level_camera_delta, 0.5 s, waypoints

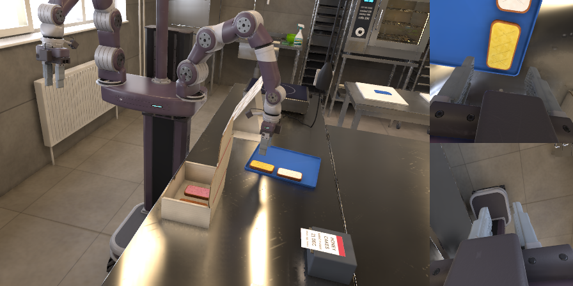R -524 375 1086, -4 99 -13, -97 0 26, 34. L 259 590 1150, -1 100 1, -38 0 -93, 76. Base. Camera 691, 4 46 89, 100 -9 0

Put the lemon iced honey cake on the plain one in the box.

R501500500 L505583500500501499494 B500500500
